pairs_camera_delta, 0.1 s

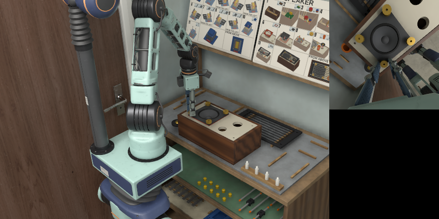R 116 0 1833, 8 86 51, 24 48 -85, 31. Base. Camera 1090, -7 -86 -51

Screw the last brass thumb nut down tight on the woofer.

position x=+0 y=+0 z=+0 rotation rx=-2.0 ry=-23.2 rz=-13.7 | base forward=+0 left=+0 turn_left=+0.0
